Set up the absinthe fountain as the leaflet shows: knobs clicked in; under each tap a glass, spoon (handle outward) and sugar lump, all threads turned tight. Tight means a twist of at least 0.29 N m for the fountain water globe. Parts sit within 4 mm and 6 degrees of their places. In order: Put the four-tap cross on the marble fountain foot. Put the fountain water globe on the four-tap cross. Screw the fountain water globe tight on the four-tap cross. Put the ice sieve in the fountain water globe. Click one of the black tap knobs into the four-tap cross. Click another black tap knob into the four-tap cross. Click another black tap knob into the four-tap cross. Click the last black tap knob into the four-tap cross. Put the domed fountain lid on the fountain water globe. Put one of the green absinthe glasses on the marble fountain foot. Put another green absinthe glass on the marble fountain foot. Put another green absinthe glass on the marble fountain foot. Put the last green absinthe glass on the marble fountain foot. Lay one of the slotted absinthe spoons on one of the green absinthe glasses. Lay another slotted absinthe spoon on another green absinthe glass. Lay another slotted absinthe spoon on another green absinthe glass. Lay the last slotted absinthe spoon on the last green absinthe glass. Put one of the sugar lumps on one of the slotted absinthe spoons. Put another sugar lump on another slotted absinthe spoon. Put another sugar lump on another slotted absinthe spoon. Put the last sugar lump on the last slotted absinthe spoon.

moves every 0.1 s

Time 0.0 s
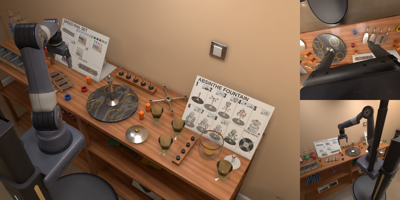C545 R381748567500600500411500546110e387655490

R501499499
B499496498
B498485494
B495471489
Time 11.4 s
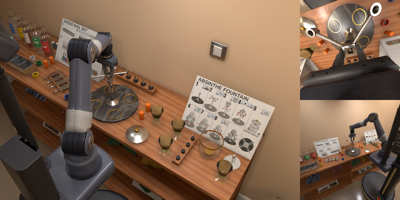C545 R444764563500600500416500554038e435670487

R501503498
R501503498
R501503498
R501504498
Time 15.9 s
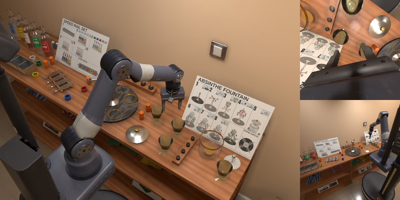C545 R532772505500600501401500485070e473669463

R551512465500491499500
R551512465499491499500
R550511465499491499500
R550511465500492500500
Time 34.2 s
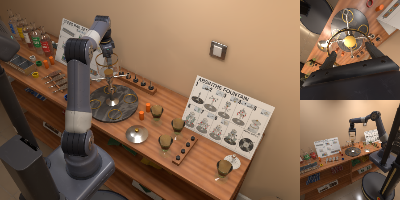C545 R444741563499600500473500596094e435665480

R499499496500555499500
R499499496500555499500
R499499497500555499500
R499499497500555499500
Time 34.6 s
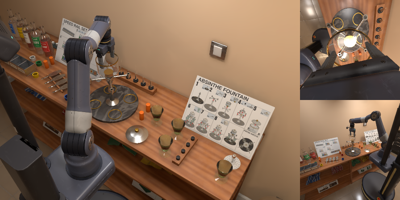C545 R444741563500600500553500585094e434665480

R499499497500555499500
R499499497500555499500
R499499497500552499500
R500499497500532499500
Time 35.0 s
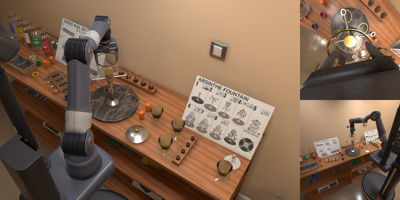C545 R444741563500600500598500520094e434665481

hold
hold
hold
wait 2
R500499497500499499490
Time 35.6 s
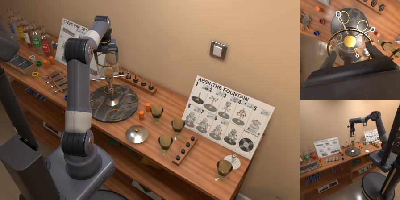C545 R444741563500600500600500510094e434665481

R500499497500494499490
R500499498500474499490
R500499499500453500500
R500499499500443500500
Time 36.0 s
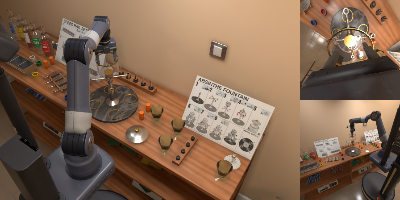C545 R444741562500600500589500546078e434665480

R501499499500442500500
R501499499499442500500
R501499499499441500500
R500499499500442500500
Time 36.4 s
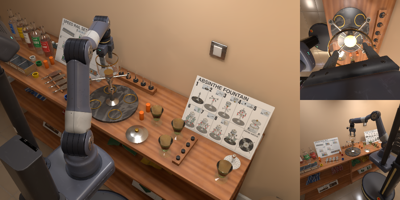C545 R444741562501600500520500598078e434665480

R500499498500441500500
R500499498499442500500
R501499499499441500500
R501500499499441500500
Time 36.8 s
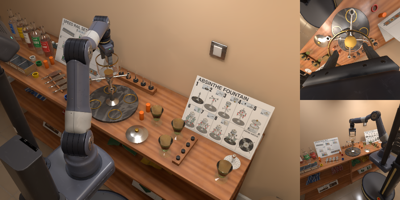C545 R444741562501600500437501578078e434665480

R501500498500441500500
R500499498500441500500
R500499499499441500500
R500499499499442500500
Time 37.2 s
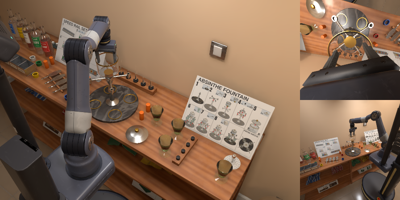C545 R444741562501600500400501500078e434665480

R501499499499442500500
R501499499500442500500
R500500499500442500500
R500499498499442500500
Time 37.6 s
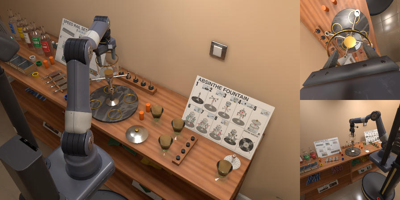C545 R444741562500600500437500422078e434665480

R500499498499442500500
R501499499500441500500
R501499499500446500532
R501499499500464500500
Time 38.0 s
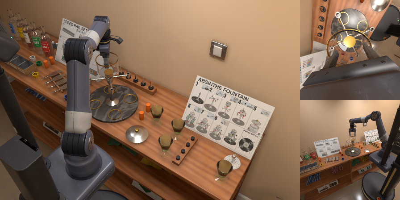C545 R444741562501600500518500402082e434665480

R500499499500486500500
hold
hold
hold
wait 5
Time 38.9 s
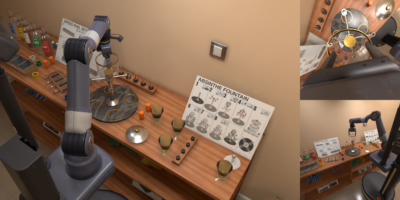C545 R444741563500600500530500405095e434665480

R501500497500525500500
R501500497500550500500
R501500497500559500500
R501500497500559500500
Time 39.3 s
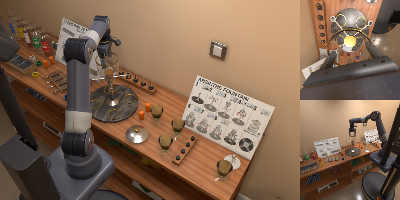C545 R444741563501600500473500404095e434665481

R501500496501560500500
R500500496501560500500
R500500496501560500500
R500500496501560500500
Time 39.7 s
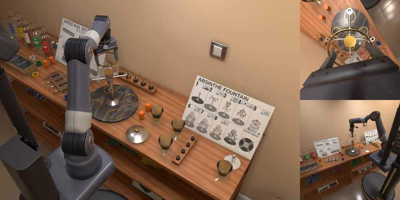C545 R444741563500600499408500461095e434665481

R500500496501559499500
R500500496501560499500
R500500496501560499500
R500500496501560499500
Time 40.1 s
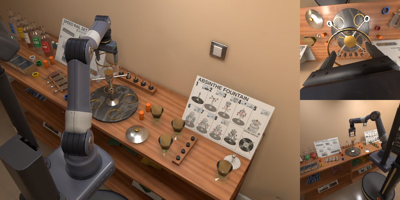C545 R444741563500600499412500548095e435666481

R499500496501559499500
R499500496501560499500
R499500496501560499500
R499500496501560499500
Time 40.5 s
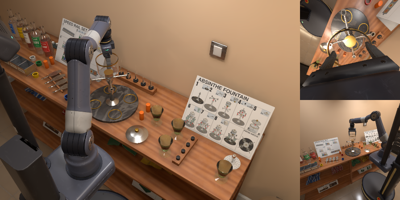C545 R444741563499600500482500598095e435665481

R499500497501559499500
R499500497501559499500
R499500497501560499500
R499500497501559499500
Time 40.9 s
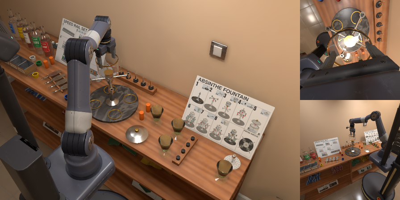C545 R444742563499600500565501576095e435665481

R499500497501560499500
R499500497500556499500
R500500497500535499500
hold
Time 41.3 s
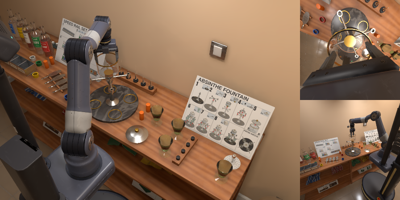C545 R444742563499600500599501512095e435665481

hold
hold
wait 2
R500500497500500499490
R500500497500495499490
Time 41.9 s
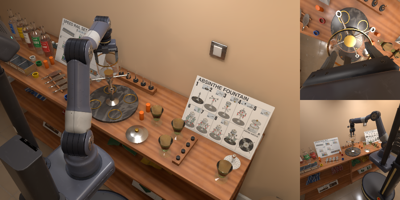C545 R444742562500600500599500512087e435665481

R500500498500474499490
R500499499500453499493
R500499499500444500500
R500499499500443500500
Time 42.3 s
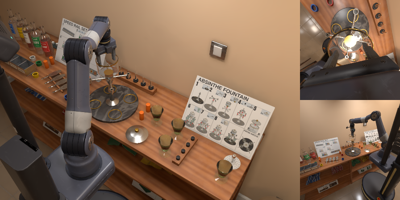C545 R444742562500600500568500573078e434665480

R501499499500442500500
R501499498499442500500
R501499498499441500500
R500499499500441500500
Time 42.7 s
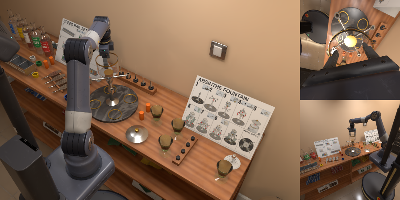C545 R444742562501600500487500599078e434665480

R500499499500441500500
R500499499499441500500
R500500499499441500500
R501500499499441500500
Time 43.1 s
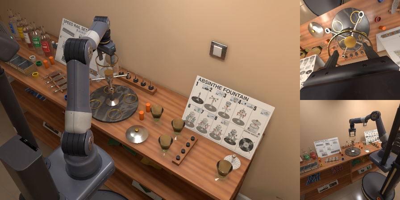C545 R444742562501600500415501552078e434665481

R501499498500442500500
R501499498500441500500
R500499498499442500500
R500499499499442500500
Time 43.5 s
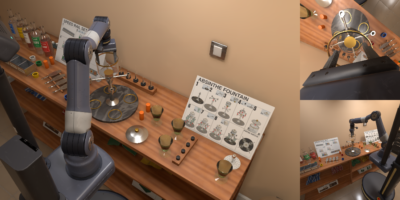C545 R444742562501600500405500467078e434665480

R500499499500441500500
R501499499500442500500
R501499499499442500500
R500500499499441500500
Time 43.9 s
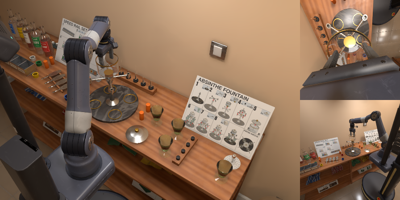C545 R444742562500600500466500406078e434665481

R500500498500441500500
R500499498500446500532
R501498499500466500500
R501499499500486500500
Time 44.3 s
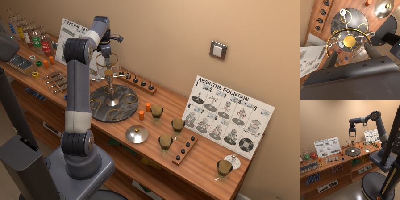C545 R444742563500600500529500404090e434665480

hold
hold
hold
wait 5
R501500497500525500500
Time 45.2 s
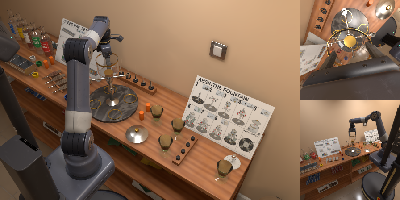C545 R444742563500600500531500405095e434665480

R501500497500550500500
R501500497500560500500
R501500497500560500500
R501500496501561500500
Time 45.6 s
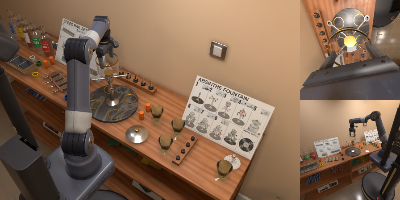C545 R444742563500600500452500412095e434665481

R501500496501560500500
R501500496501560500500
R501500496501560500500
R501500495501560499500
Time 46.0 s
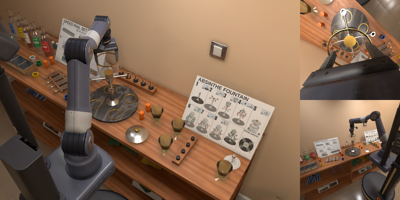C545 R444742563500600499402500482095e434666481

R500500495501560499500
R500500495501560499500
R500500495501560499500
R499500495501560499500
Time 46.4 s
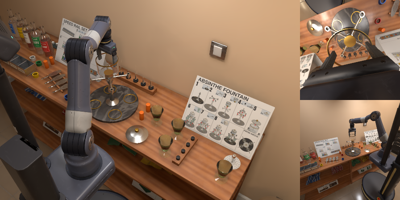C545 R444742563500600500425500566095e435665481

R499500496501560499500
R499500496501559499500
R499500496501560499500
R499500496501560499500
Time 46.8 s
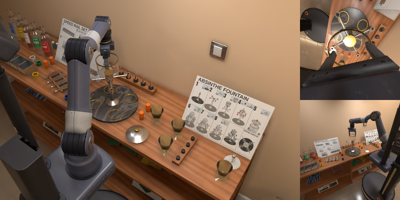C545 R445742563500600500504500600095e435665481

R498500497501560499500
R498500497501560499500
R499500497501560499500
R499500498501559499500
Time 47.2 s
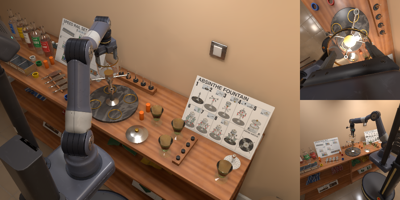C545 R444742563500600499581501559095e435665481

R499500498501555499500
R499500498501535499500
R499500498501513499500
hold
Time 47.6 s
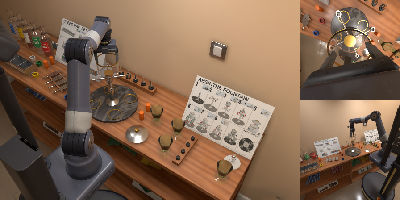C545 R444742563499600500599501510095e435665481

hold
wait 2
R500500498500500499483
R500500498500499499500
R500500498500495499500
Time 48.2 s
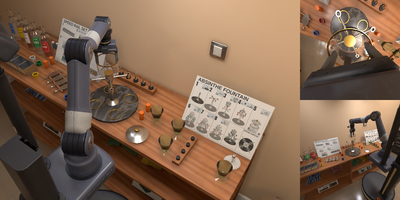C545 R444742562500600499599500511084e434665481

R500499499501474499500
R500499499500453500500
R500499498500444500500
R501499499500442500500
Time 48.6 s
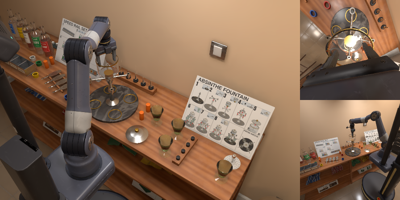C545 R444742562500600500577500564078e434665480

R501499499500441500500
R501500499499441500500
R500499498499442500500
R500499498500441500500
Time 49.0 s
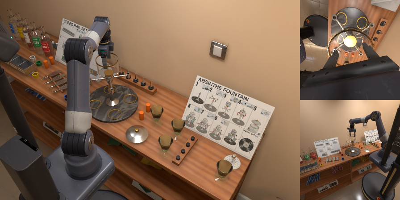C545 R444742562500600500498500600078e434665481

R500499499500442500500
R501499499499441500500
R501499499499442500500
R501499499500441500500
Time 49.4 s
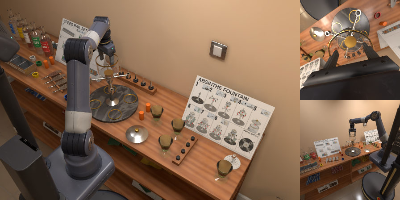C545 R444742562501600500421501562078e434665481

R500499498500441500500
R500500498499442500500
R500500499499442500500
R500499499499441500500
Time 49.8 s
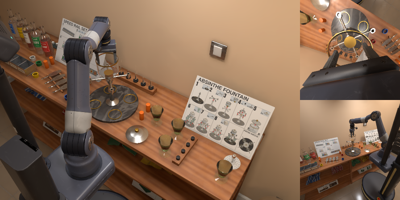C545 R444742562500600500403500478078e434665481

R500499499500442500500
R501499499500443500500
R501499498500442500500
R501499498499442500500
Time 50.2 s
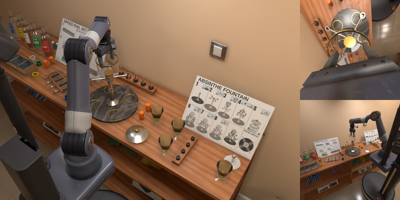C545 R444742562500600500455500411078e434665480

R500499499499441500500
R500500499500445500532
R500500499500465500500
R501499498500486500500
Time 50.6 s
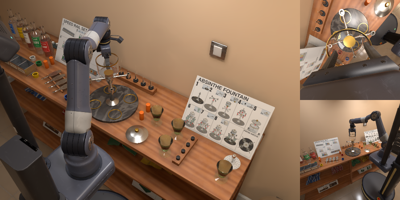C545 R444742563500600500527500404088e434665481

hold
hold
hold
hold
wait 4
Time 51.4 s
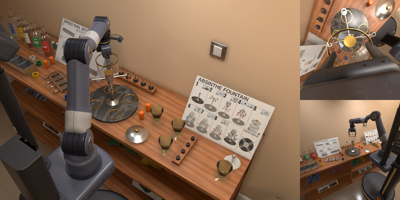C545 R444742563500600500530500405095e434665481

R502499497500525500500
R502499496500550500500
R502499496501560500500
R501499496501561500500
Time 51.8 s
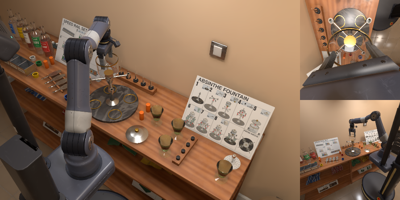C545 R444742563500600500463500407096e434665481

R501499496501560500500
R501499495501561500500
R501499495501560499500
R500499495501559499500
